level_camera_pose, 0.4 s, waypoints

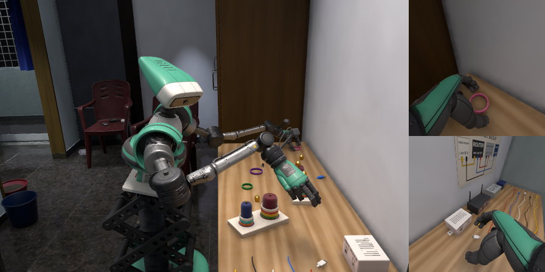R 310 538 924, 48 87 14, 28 0 -96, 65, tips 14 7 124, 24 86 126, 7 87 125, -10 40 66, -21 39 59. L 519 724 1827, 52 82 -26, -55 9 -83, 66, tips 15 -6 125, 23 -87 126, 7 -87 125, -10 -40 66, -22 -39 59. Base. Camera 742, -1 33 94, 100 4 0
R578634481548587514528500404065t500500500i500500500m500500500r500500500l500500500 L630681707552582474445509417066t500500500i500500500m500500500r500500500l500500500 B500500500

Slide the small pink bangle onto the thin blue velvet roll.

R578634481548587514529500404065t500500501r500500499 L630681707552582474445509417063t499498500i500502500m500503500r500499499 B500499500
